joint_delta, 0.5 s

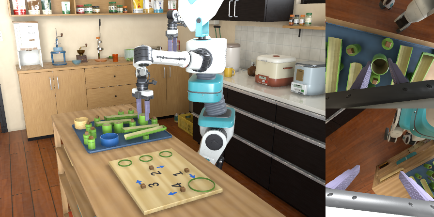R joints 146 63 -106 121 -51 106 -120, 300 -270 374, 0 0 -100, 0 100 0, 128. L joints 104 42 -123 120 -92 64 -45, 376 182 70, 0 0 -100, -87 49 0, 51. Torso joints 387. Base. Camera -158 1857 656, 23 -93 -29, -97 -24 -1

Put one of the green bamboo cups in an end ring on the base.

L583717487549525586395495 B500500500
